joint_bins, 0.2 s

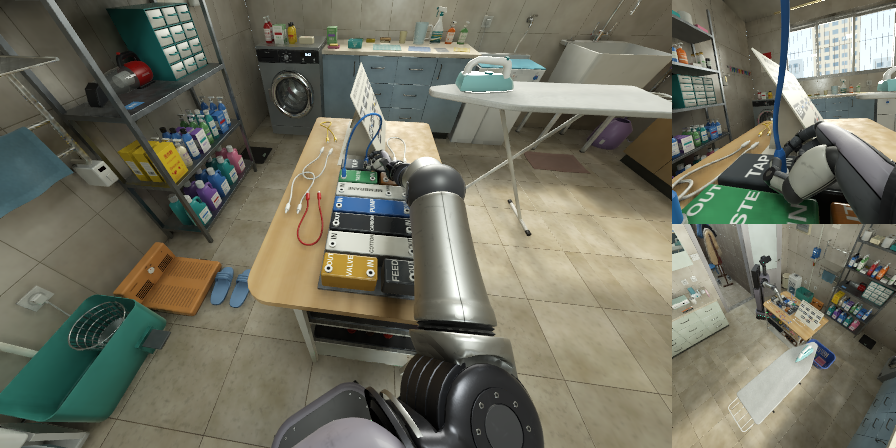R joints 111 32 -21 56 -58 46 109, 676 -453 846, 71 52 -47, 68 -69 27, 1, tips 21 30 90, 15 49 92, 5 37 53, -8 36 47. Torso joints 615. Base. Head -28 48. Camera 120 -40 1286, 59 -32 -74, -47 -88 0

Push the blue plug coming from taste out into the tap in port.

128 128 128 128 128 128 128 10 129 120 130 127 136 131 128 128 128 128 128 128 128 128 128 128 128 128
